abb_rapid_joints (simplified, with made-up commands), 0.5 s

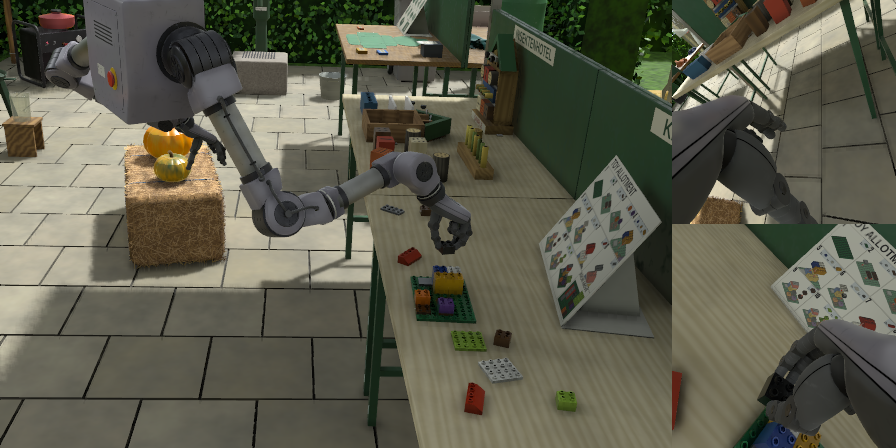R joints 13 24 94 13 -71 18, 548 -443 89, 0 0 -100, 96 -28 0, 25, tips 15 26 124, 22 66 125, 5 66 125, -12 42 56, -28 40 51. L joints -39 59 111 24 -30 37, 344 484 25, 0 0 -100, -100 0 0, 96, tips 15 12 123, 26 -105 124, 5 -106 125, -16 -106 122, -40 -102 103. Torso joints 490. Base. Camera -544 -1597 819, 51 76 -40, 84 -54 4
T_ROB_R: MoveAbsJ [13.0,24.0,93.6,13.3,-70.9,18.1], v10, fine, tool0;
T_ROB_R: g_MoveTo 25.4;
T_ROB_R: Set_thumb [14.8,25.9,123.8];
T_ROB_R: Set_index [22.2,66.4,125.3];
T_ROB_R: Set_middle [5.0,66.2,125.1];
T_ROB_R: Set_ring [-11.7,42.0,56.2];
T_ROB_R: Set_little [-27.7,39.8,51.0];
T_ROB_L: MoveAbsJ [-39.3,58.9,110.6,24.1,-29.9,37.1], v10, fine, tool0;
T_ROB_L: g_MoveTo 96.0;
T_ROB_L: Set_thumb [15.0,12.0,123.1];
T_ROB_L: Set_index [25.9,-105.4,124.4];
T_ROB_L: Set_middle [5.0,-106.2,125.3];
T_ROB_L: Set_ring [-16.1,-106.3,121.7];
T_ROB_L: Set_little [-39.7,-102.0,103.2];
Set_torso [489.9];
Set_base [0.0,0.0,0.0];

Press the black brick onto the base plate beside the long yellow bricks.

T_ROB_R: MoveAbsJ [5.4,36.8,92.9,16.5,-66.7,35.8], v300, fine, tool0;
T_ROB_R: g_MoveTo 10.8;
T_ROB_R: Set_thumb [18.8,58.7,110.9];
T_ROB_R: Set_index [21.2,49.3,119.9];
T_ROB_R: Set_middle [5.0,50.1,118.7];
T_ROB_R: Set_ring [-11.6,42.1,56.1];
T_ROB_R: Set_little [-27.4,39.8,50.9];
T_ROB_L: MoveAbsJ [-39.3,58.9,110.6,24.0,-29.9,37.1], v10, fine, tool0;
